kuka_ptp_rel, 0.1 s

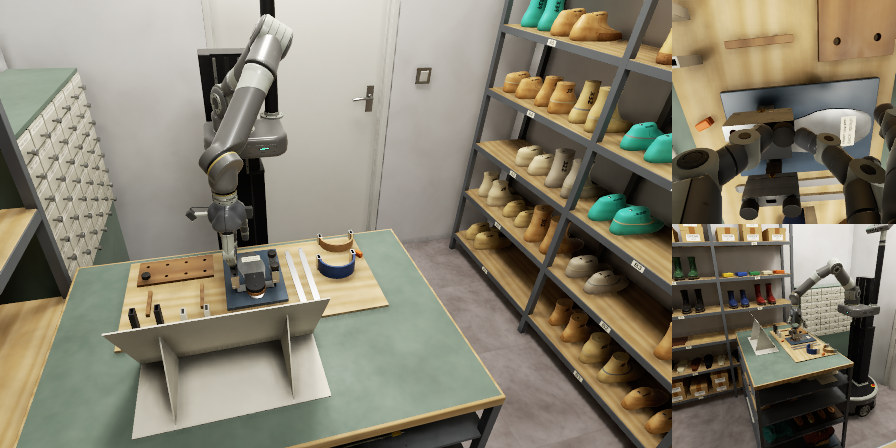R joints -26 46 -44 102 26 58 136, 610 -63 127, 0 0 -100, -99 15 0, 19, tips 0 -23 176, 30 95 176, 0 20 178, -30 95 176. Torso joints 863. Base. Camera 1594 -71 858, -80 25 -55, 27 96 4

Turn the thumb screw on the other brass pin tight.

PTP_REL {A1 -1.33, A2 1.40, A3 -2.12, A4 -0.43, A5 1.07, A6 1.86, A7 6.75}
GRIP(5.0)
